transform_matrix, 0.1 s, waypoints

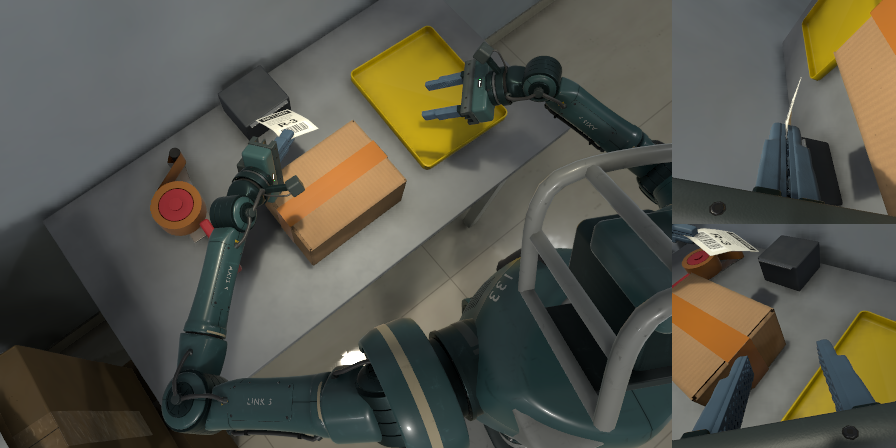R 526 -80 943, 43 72 -54, 86 -51 0, 55. L 554 207 949, 65 -67 -35, -39 10 -91, 0. Base. Camera 63 301 1906, 29 -11 -95, -38 -93 -1
right matrix: 0.277 0.857 0.434 0.526 0.469 -0.515 0.718 -0.080 0.839 0.005 -0.544 0.943; gripper: 0.055
left matrix: -0.647 -0.395 0.652 0.554 -0.735 0.097 -0.671 0.207 0.201 -0.914 -0.353 0.949; gripper: 0.000
base: 0.000 0.000 0.000

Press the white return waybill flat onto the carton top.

right matrix: 0.274 0.860 0.430 0.522 0.470 -0.510 0.720 0.019 0.839 0.005 -0.544 0.930; gripper: 0.036
left matrix: -0.613 -0.423 0.667 0.453 -0.714 -0.064 -0.697 0.190 0.337 -0.904 -0.262 0.945; gripper: 0.004
